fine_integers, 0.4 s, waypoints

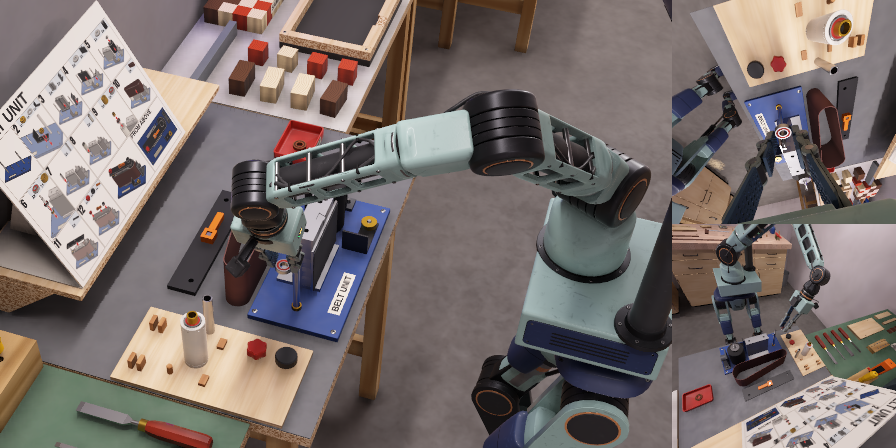R 486 155 171, 1 -42 -91, 100 1 1, 27. Base. Camera 96 1234 1400, 19 -68 -71, -95 -30 3
48581,15525,17083,19724,19895,-4242,2650,0,0,0

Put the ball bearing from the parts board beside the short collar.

47872,11248,18177,19704,19842,-4368,1572,-12,-8,0
